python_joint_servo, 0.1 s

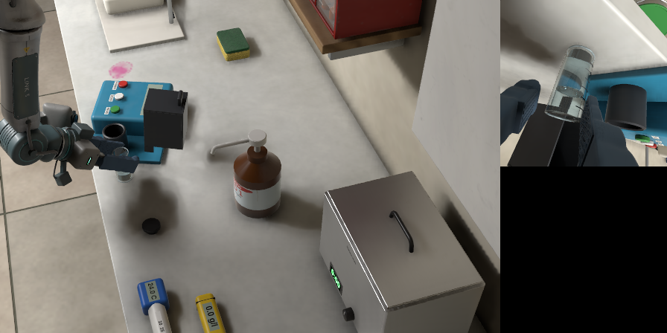R joints -11 62 130 -12 -63 -3, 540 148 64, 71 33 -63, -42 91 0, 48. Torso joints 391. Camera 487 -1032 1175, 20 67 -71, 96 -29 -1
arm.servo_j([-0.197, 1.075, 2.271, -0.207, -1.095, -0.052])
arm.gripper.move(0.048)
torso.move(0.391)

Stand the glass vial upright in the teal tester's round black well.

arm.servo_j([-0.193, 1.082, 2.278, -0.213, -1.134, -0.053])
